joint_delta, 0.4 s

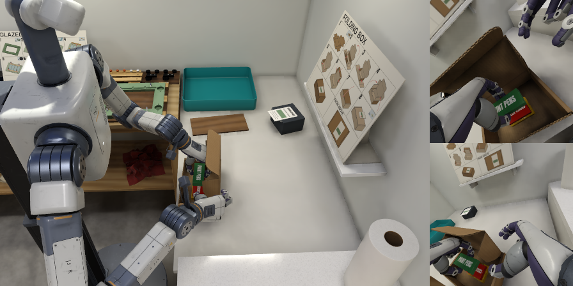R joints -3 47 -27 129 39 -38 71, 423 -91 978, 3 82 -57, 99 -8 -7, 67, tips 15 6 125, 24 88 125, 7 88 126, -10 40 66, -22 39 59. L joints 12 24 -47 127 3 -91 43, 403 68 910, -4 0 -100, -98 18 4, 35, tips 15 -21 124, 24 -71 125, 7 -72 126, -10 -42 56, -22 -42 51. Torso joints 795. Base. Camera 328 -779 1854, 11 72 -68, 99 -15 1

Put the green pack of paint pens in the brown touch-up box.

R500500500500499500500499t500500500i500501500m500500500r500500500l500500499 L457517484456452599517485t501489498i500506499m500505499r500500500l500500500 B500500500
